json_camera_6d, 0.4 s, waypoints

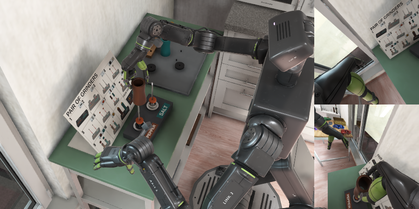R -78 -80 1319, 17 84 52, -91 33 -24, 34, tips 15 10 124, 15 72 125, 6 44 63, -10 42 56, -22 41 51. L -141 212 1185, 0 62 78, 93 28 -23, 96, tips 15 12 123, 21 -106 124, 4 -106 125, -13 -107 122, -28 -104 102. Base. Camera 2085, 0 -62 -78
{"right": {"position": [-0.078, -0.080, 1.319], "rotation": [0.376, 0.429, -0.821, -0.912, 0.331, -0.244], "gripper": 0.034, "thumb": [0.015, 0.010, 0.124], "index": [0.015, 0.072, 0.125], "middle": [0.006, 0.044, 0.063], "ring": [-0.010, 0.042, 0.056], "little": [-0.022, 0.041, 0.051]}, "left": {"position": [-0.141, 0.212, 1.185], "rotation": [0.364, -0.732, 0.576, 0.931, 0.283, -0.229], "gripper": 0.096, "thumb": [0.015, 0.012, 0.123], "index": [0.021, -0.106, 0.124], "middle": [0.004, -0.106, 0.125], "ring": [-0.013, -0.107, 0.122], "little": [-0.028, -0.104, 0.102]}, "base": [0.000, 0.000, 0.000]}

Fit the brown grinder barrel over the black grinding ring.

{"right": {"position": [-0.082, -0.006, 1.410], "rotation": [0.377, 0.433, -0.819, -0.913, 0.321, -0.251], "gripper": 0.018, "thumb": [0.016, 0.028, 0.123], "index": [0.017, 0.055, 0.121], "middle": [0.006, 0.045, 0.063], "ring": [-0.010, 0.042, 0.056], "little": [-0.021, 0.041, 0.052]}, "left": {"position": [-0.141, 0.211, 1.185], "rotation": [0.364, -0.731, 0.577, 0.931, 0.283, -0.229], "gripper": 0.096, "thumb": [0.015, 0.012, 0.123], "index": [0.021, -0.106, 0.124], "middle": [0.004, -0.106, 0.125], "ring": [-0.013, -0.107, 0.122], "little": [-0.028, -0.104, 0.102]}, "base": [0.000, 0.000, 0.000]}
